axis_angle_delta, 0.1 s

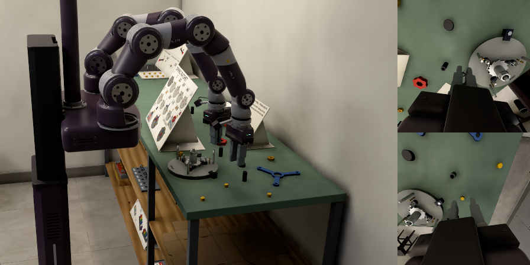R 463 -180 102, -1 1 -100, 24 -97 -2, 30. L 466 37 91, 2 -1 -100, -92 -39 -2, 11. Base. Camera -170 -1611 756, 31 89 -34, 95 -31 4

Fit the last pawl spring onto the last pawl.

right position: 4.1 -4.7 -1.6; rotation: -0.24 -0.23 -0.94 2.1
left position: -5.2 0.0 3.5; rotation: 0.00 0.07 -1.00 15.0; gripper: 0.7
